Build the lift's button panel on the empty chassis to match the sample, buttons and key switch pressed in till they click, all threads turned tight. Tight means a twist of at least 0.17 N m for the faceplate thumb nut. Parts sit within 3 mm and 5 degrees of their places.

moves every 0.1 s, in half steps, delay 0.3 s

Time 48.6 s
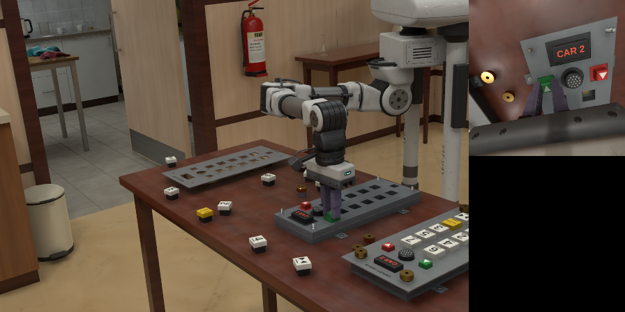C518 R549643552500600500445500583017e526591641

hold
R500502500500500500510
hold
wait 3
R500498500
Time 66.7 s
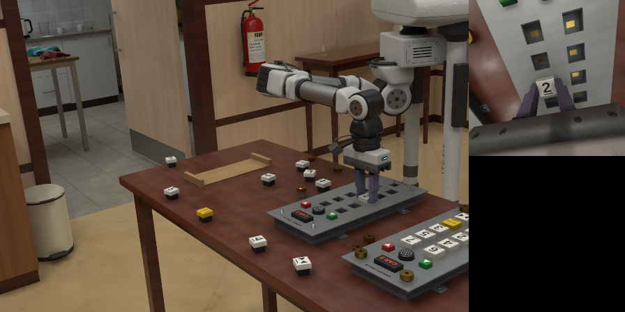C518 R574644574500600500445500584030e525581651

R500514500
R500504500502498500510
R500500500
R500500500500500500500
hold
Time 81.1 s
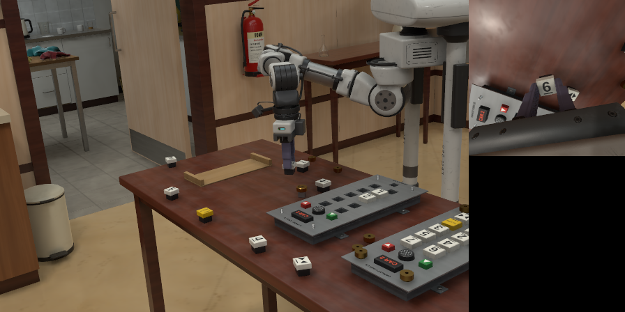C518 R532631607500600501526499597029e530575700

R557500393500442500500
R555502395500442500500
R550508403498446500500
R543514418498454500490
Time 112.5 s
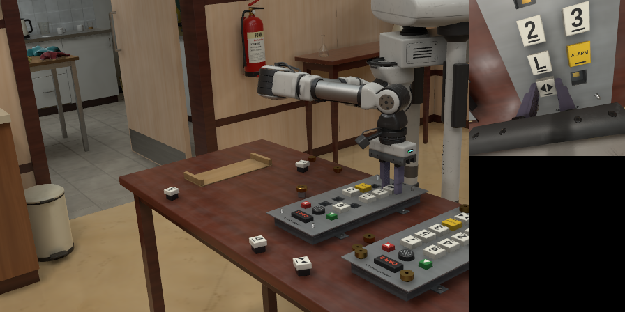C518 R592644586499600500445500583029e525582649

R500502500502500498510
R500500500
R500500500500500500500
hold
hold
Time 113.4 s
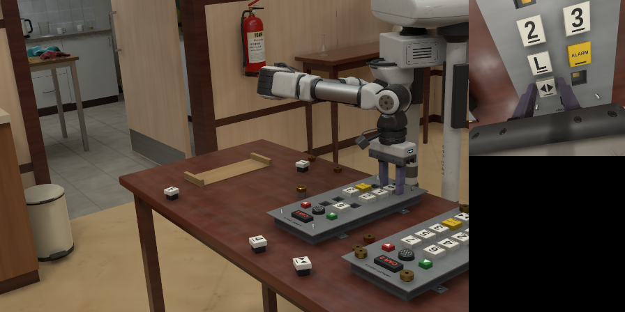C518 R592644586500600500445500583039e525582649

R463438509500522500500
R427442520500542500500
R398464527500560500500
R382488530500570500500
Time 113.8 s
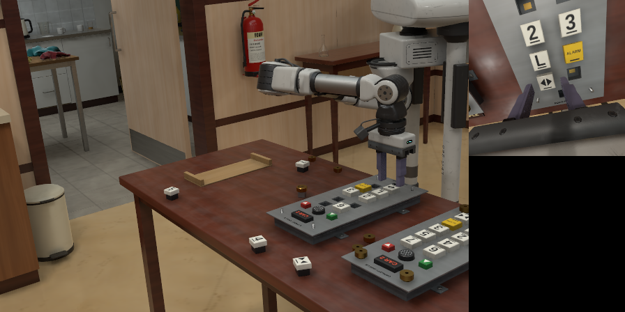C518 R590637586500600500447500585048e526580650

R376500532502574500500
R374502535502574500500
R374502535500574502500
R374502533500574502500
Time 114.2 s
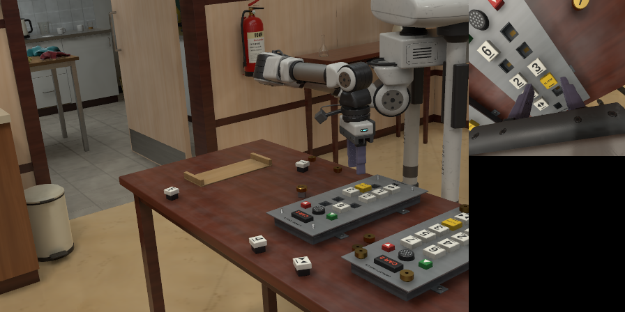C518 R568630592500600500491500600048e524576670

R374500533500574502500
R374500533500574502500
R376500532500574500500
R374500533500574500500
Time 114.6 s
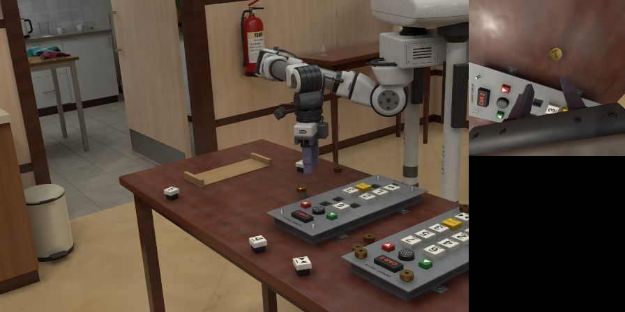C518 R540631599500600500545500589048e526576688

R374500533502574502500
R374502533502574502500
R374502533500574502500
R374502533500574502500
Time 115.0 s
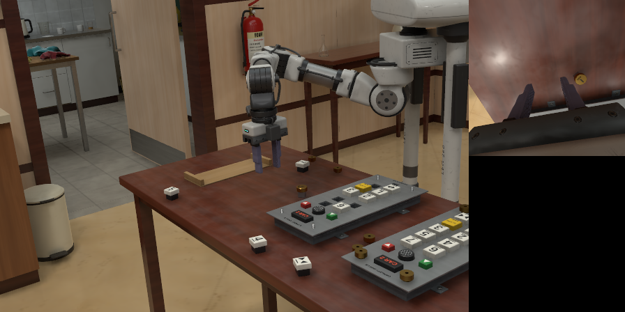C518 R512630605501600500586499551048e528575695

R374500531500574502500
R374500529502574502500
R374502529502574502500
R378504528500572502500
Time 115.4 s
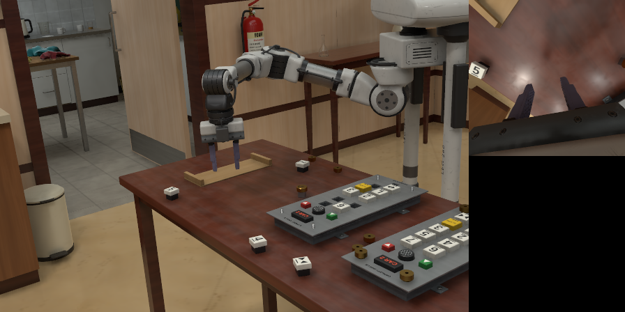C518 R485630613501600500600499497048e528575694

R392514527500564502500
R413524521500552502500
R449538508500532502500
R478546500
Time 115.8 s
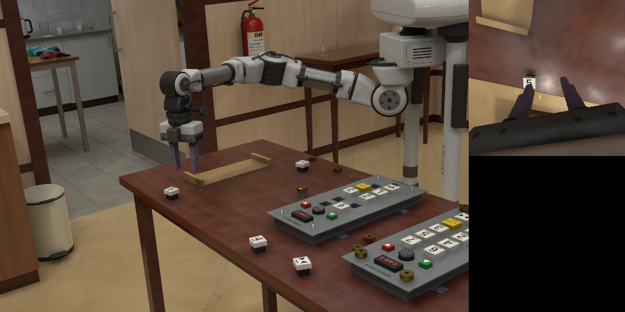C518 R458631619501600500584499445048e525578683

R496532496
hold
R502500498500500500500
R500500498
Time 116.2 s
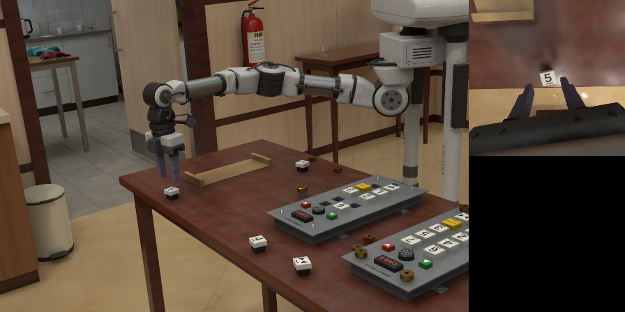C518 R448639621500600500571500430048e522584674

hold
R500504500
R502518498
R502534498
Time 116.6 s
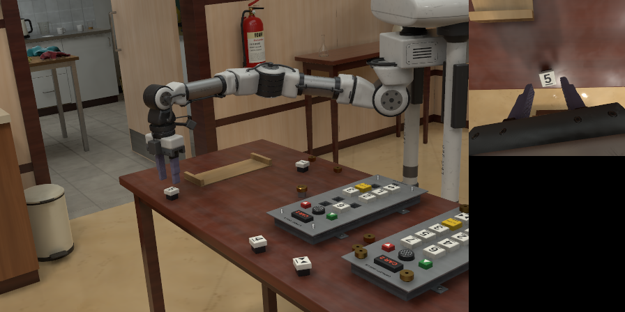C518 R448639621500600500571500430048e522585674

R502538498500502500500
R502530498
R502518498
hold
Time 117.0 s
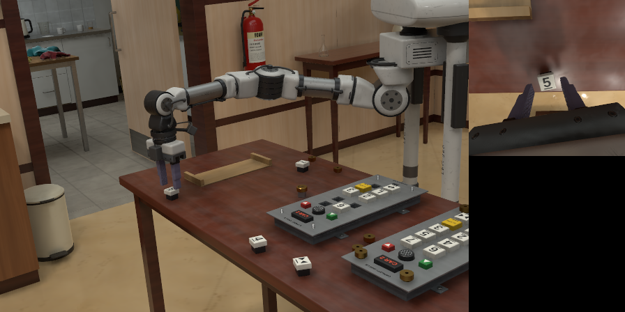C518 R449644621500600500571500430048e522587675

hold
R500498500500500500474
hold
R500500500
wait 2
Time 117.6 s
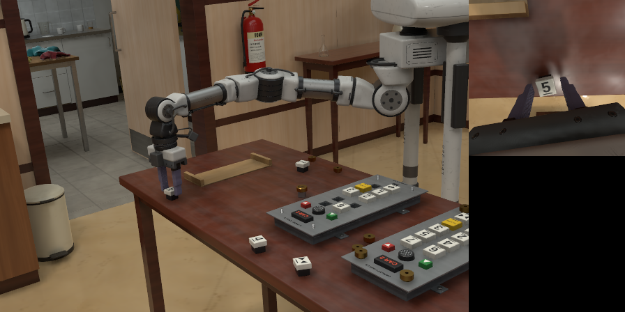C518 R449647621500600500571500429048e522588676

hold
hold
hold
R498474500500500500504
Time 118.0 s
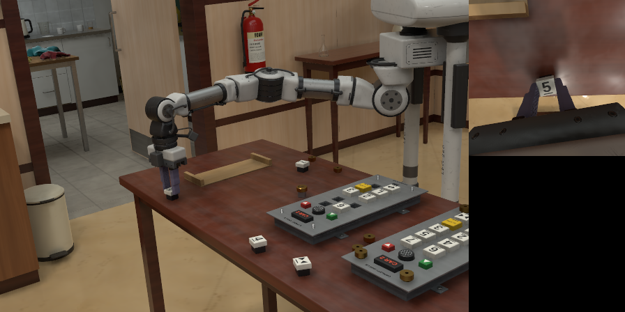C518 R449647621500600500571500429029e522588676

R502446498500498500500
R519424492500486500500
R541420485500468500500
R570446474500444500500
R595480464500426500500
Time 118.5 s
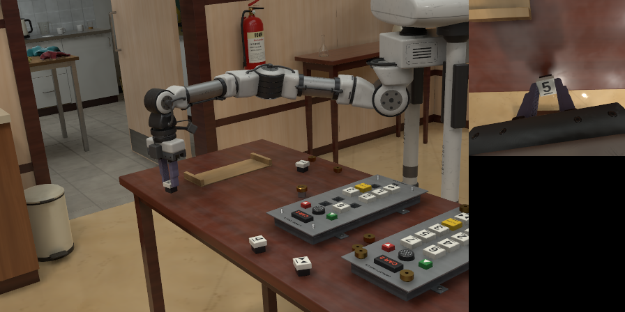C518 R449640620500600500572500431029e522586675

R605498459500418498500
R607502457500416498500
R609500457500416498500
R609500457500416498500
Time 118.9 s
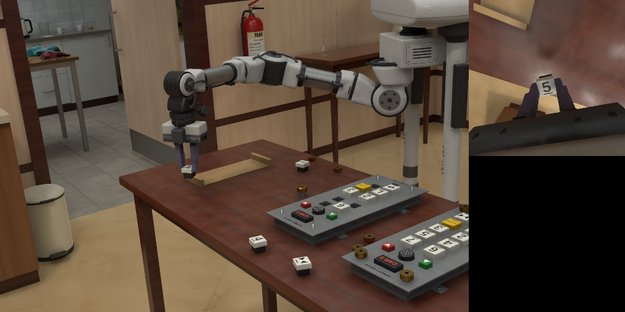C518 R466630614499600500595501469029e525578683

R607500459500416498500
R607500459500416498500
R607500457500416498500
R607500457500416498500
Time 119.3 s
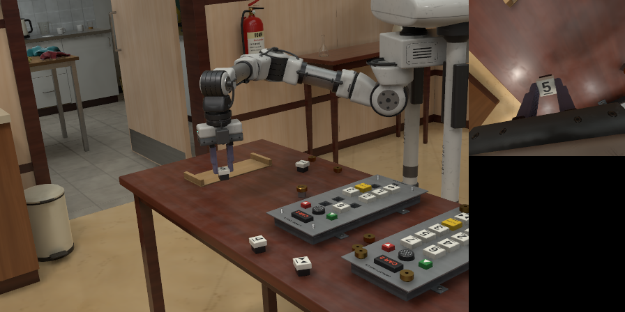C518 R489630605499600501595501530029e526576689

R607502457500416498500
R607500457500416498500
R607500457500416498500
R607500457500418498500
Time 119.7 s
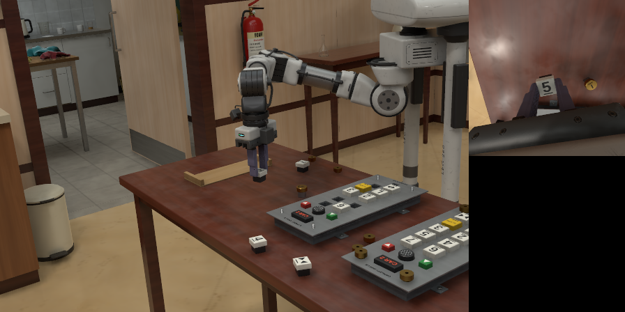C518 R513630597499600501559500581029e526577688

R607500459500418498500
R605502459500418498500
R597506462500424498500
R584512467500434498490
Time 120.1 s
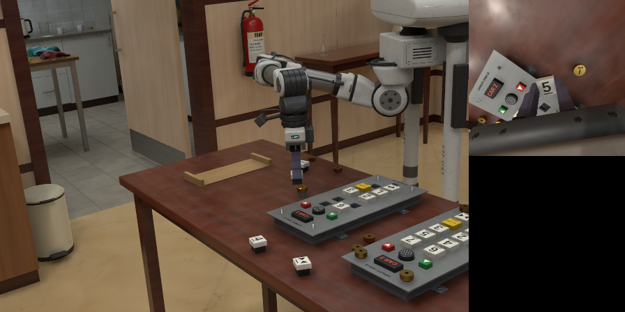C518 R536630588499600501500499600029e524578680

R554526479500456498500
R525538490498480500500
R508528497
R502508500500500500500
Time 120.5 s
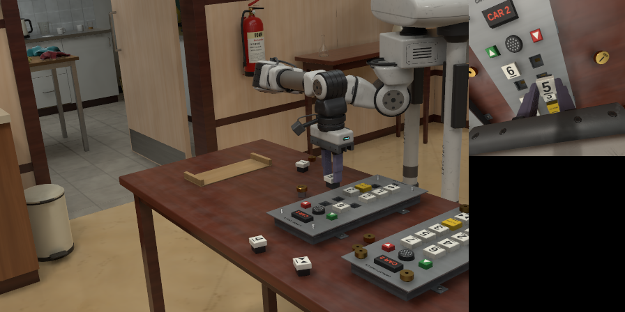C518 R556632581500600501449499586029e523581667

R500500500
hold
hold
hold
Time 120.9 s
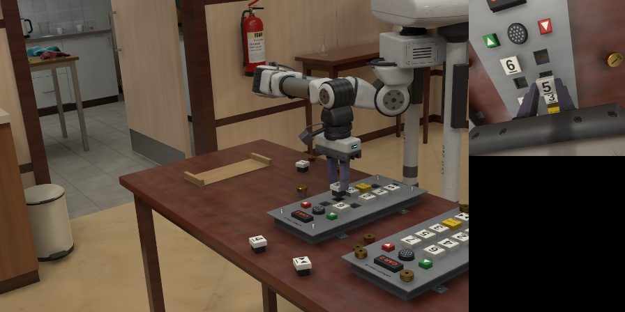C518 R558637580500600500445500583029e522584664

R498504500
R498510500
R498512500
R500514500
R500516500
R500518500
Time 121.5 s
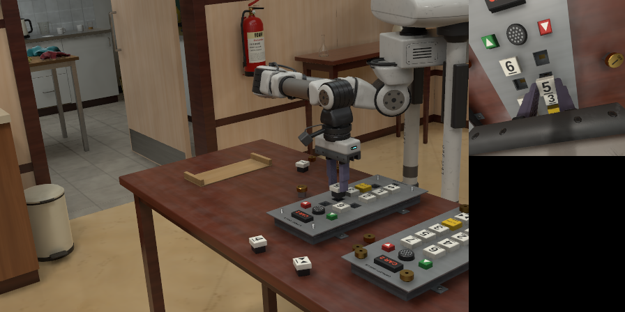C518 R558638580500600500445500584029e522584664

R500518500
R500520500
R500520500
R500520500
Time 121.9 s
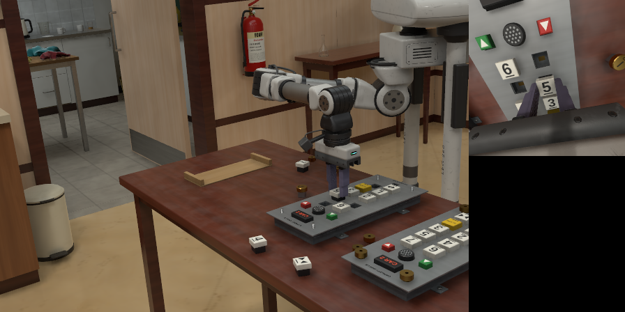C518 R557641580500600500445500584029e522586664

R500526500
R500530500
R500530500
hold
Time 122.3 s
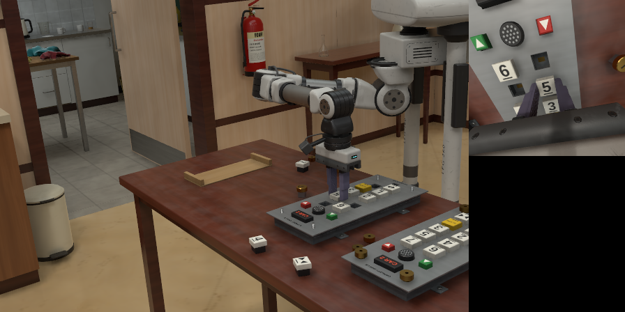C518 R558643580499600500445500584029e522587664

hold
hold
R500514500
R500502500502500498510
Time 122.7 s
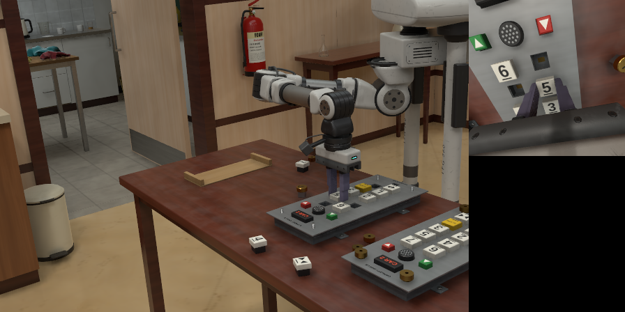C518 R558644580499600500445500584029e522587664

R500500500
hold
hold
R500496500
R500476500
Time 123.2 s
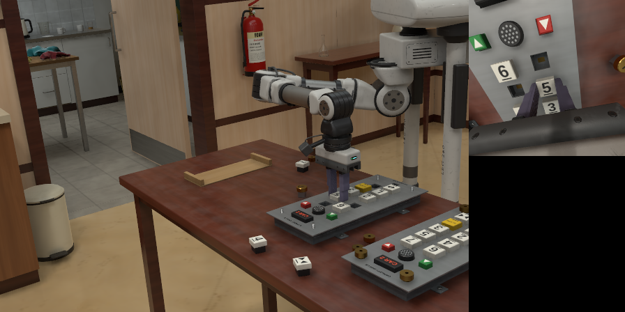C518 R557644580500600500445500584035e522587664

R496452496498500500509
R476438480498502500500
R452442460500506500500
R433464437502510500500
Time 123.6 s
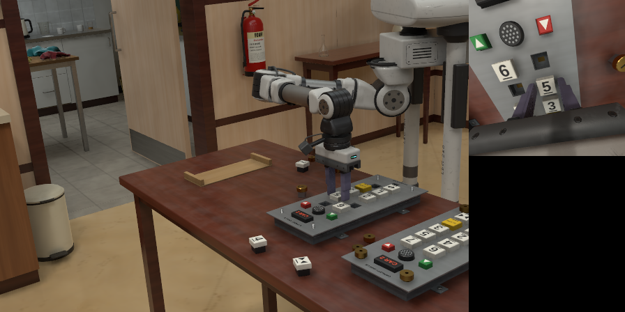C518 R557642580500600501445500584039e522586664

R417488425500510500500
R411502419500510500500
R409504419500512500500
R409504417500512502500
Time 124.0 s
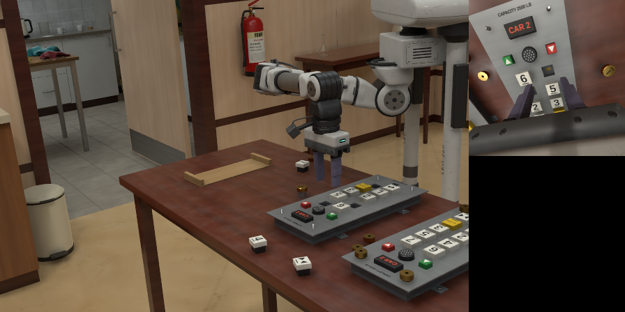C518 R549630572500600500448500586048e524581659

R409504417500512502500
R409504417498510502500
R411504421498510502500
R422516432500510502500
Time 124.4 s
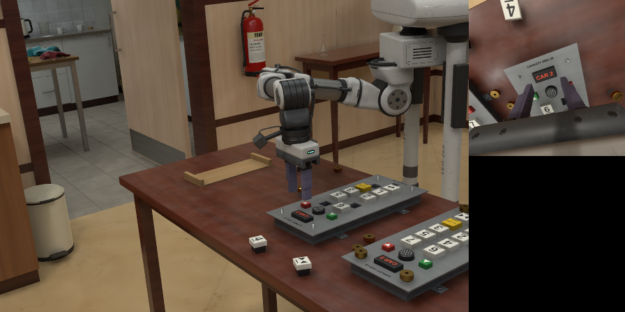C518 R530630554501600501456500590048e526583644

R441530447500508502500
R465542469
R485544487
R494530499
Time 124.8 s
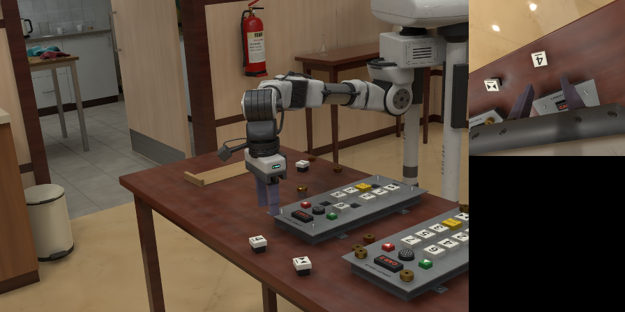C518 R512631537501600501463500593048e535586624

hold
hold
hold
R496516500498502500500
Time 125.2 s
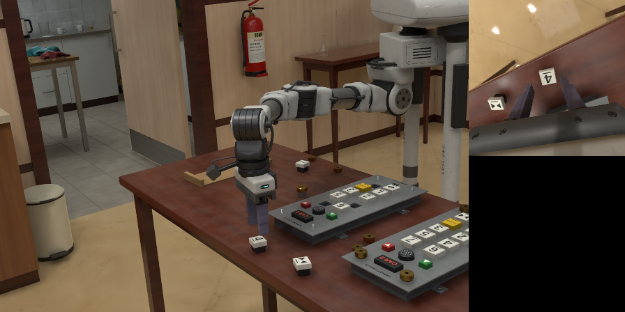C518 R507639533500600501464499593048e538590618

R494534502
R494538504
R498532500
R500518500
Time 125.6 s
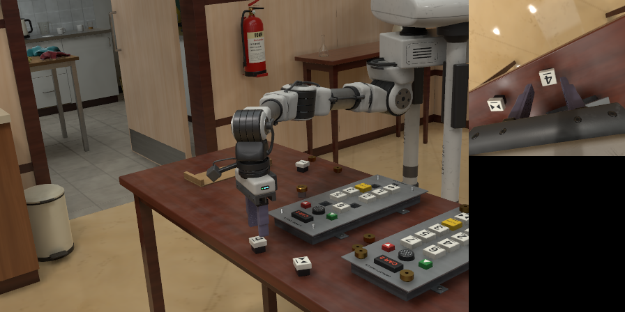C518 R507640533500600500465500594048e538591619

hold
hold
R500500500500500500474
hold
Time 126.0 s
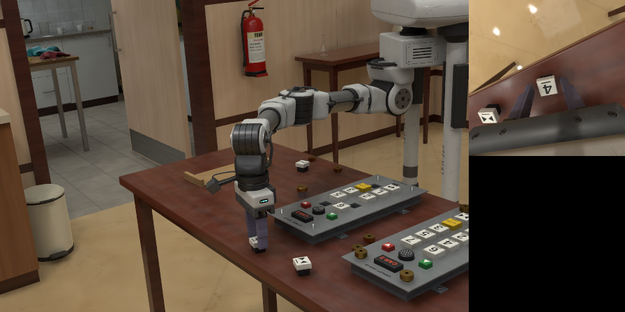C518 R506647534500600500465500594048e536594620

hold
hold
hold
hold
hold
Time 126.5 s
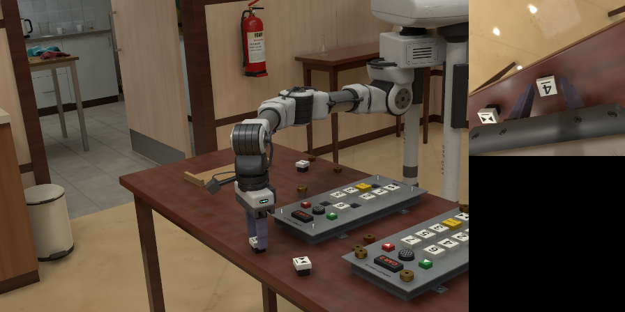C518 R506647534500600500465500594040e536594620

hold
R500472500500500500504
R502442502500504500500
R515422509500522500500
R532424517502542500500
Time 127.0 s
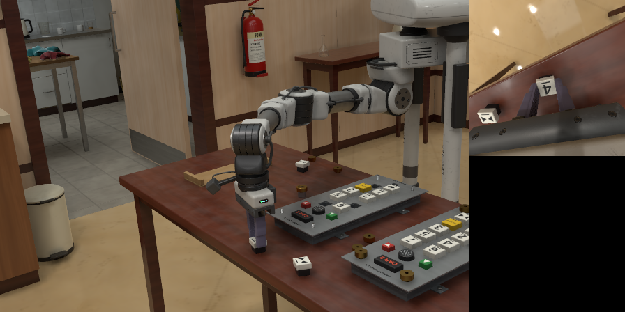C518 R506647534500600500465500594029e536594620

R546450526502564500500
R559482533502582500500
R563498537500590500500
R565500537500592500500
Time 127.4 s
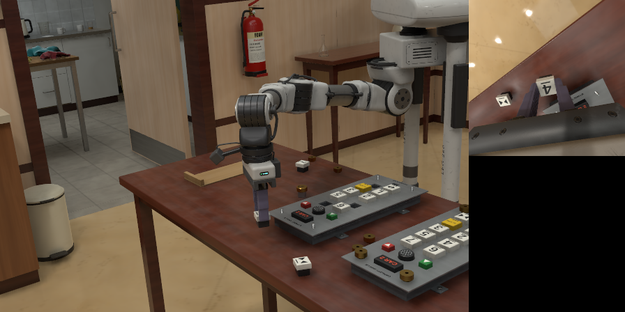C518 R511631536500600500487500599029e536586622

R565500537500592500500
R565500537500590500500
R565500537500590498500
R563500535502592498500
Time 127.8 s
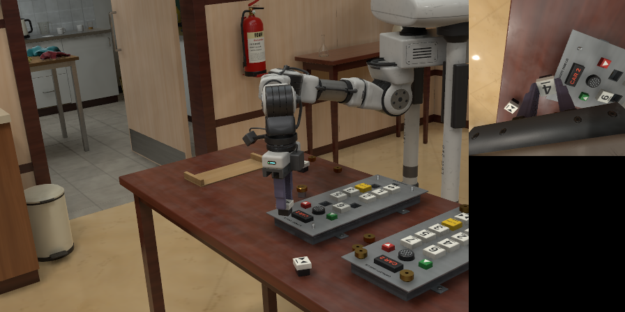C518 R524630544499600500551501586029e531582634

R563500535502592500500
R565500535500592500500
R563500537500592500500e500476528
R563500537502590500500e496494522
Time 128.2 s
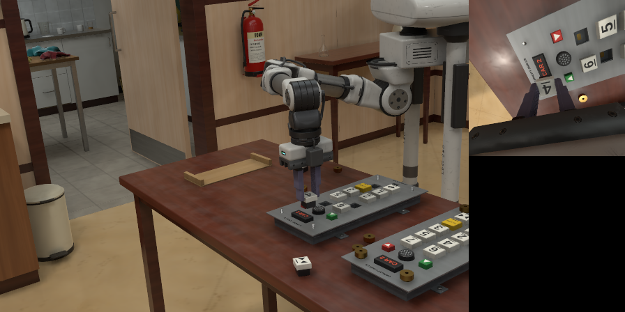C518 R538630552500600500594500535029e528577642

R563500535502590500500e498492520
R563500535500590500500e495502516
R561502533500588500500e497500514
R555510532500578500490e497502510
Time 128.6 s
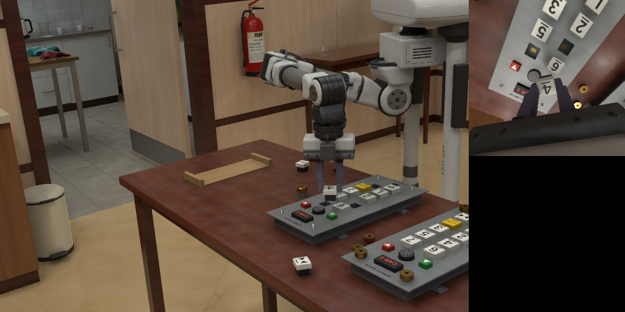C518 R552631561500600500595500469029e528573648

R536526521500552500500e495510506
R517540511502526498500e494518499
R506530503502510498500e496512498
R502510500e500502498
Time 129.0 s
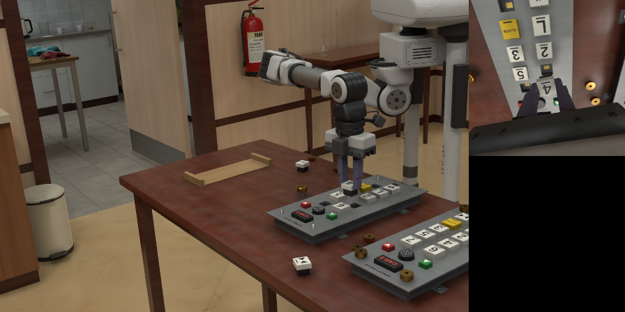C518 R563631567499600500565500424029e528572652

hold
hold
hold
hold
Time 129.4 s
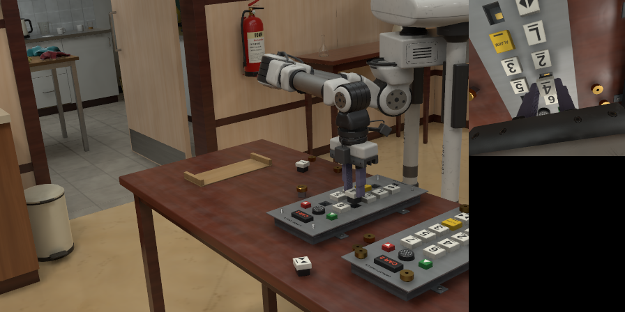C518 R565637569500600500555500417029e527575651

R500504500
R502510500
R502514500
R500514500
R500514500
R500518500
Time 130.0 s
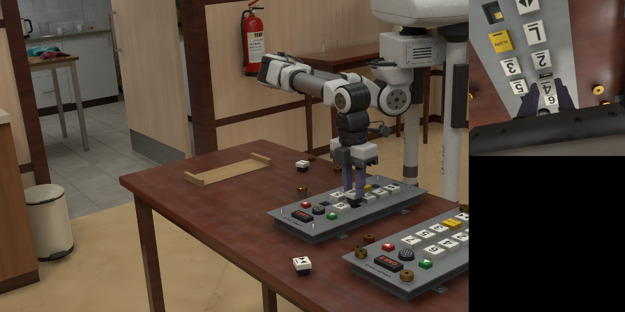C518 R565638569500600500556500417029e527575651

R500520500
R500520500
R500518500
R500522500
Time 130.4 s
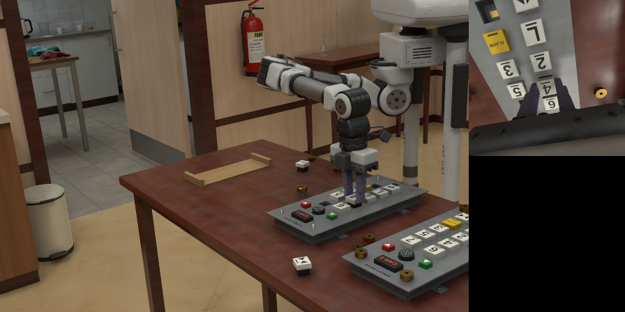C518 R565641569500600500556500417029e526576651

R500528500
R500530500
R500530500
hold
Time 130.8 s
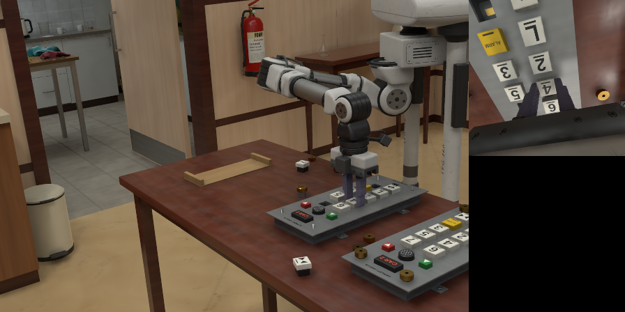C518 R565643569500600500556500417029e526577651

hold
hold
R500514500
R500502500500500500510
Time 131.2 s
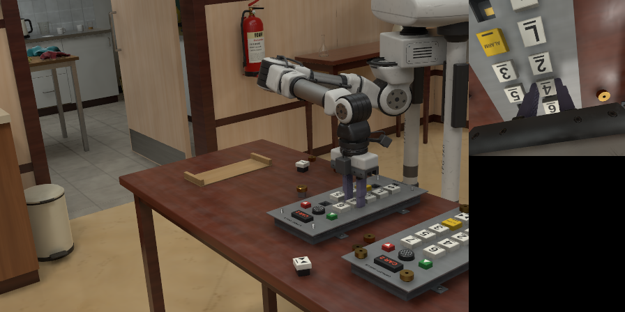C518 R565644569500600500556500417029e526577651

R500500500
hold
hold
hold
hold
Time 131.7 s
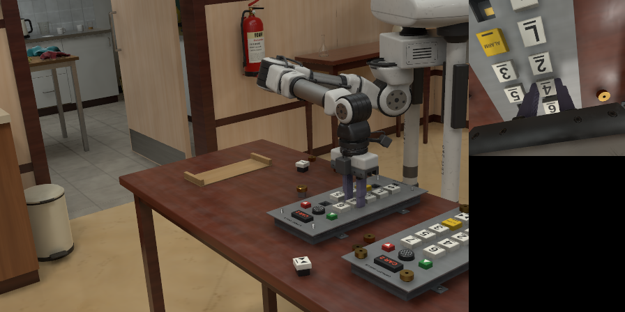C518 R565644569500600500556500417029e526577651

R500496500
R500472500
R496448504500504500509
R479440532500522500500
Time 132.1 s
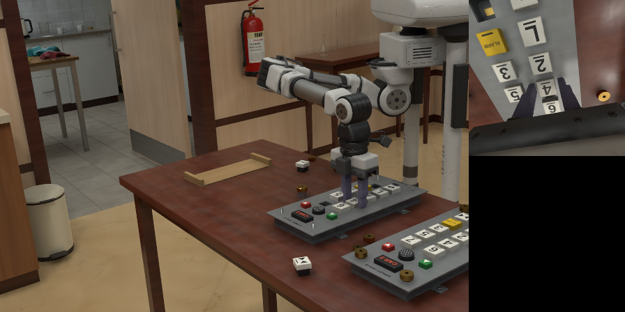C518 R565644569500600500556500417039e526577651

R457446562500542500500e490494575
R439466587500558500500e485516604
R430490600502568500500e494510619
R428500604502572500500
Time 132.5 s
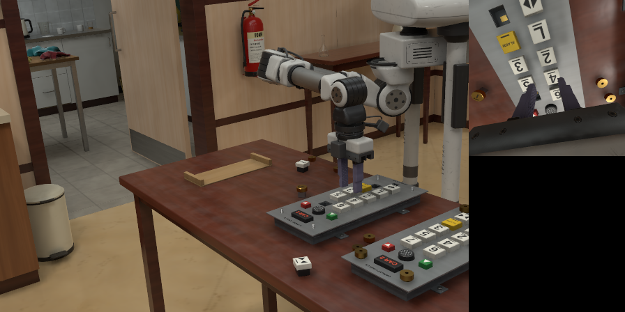C518 R562633573499600500546500411039e527572655

R430502602500570500500
R437512590500562500500
R450524572502550500500
R469538543502530500500
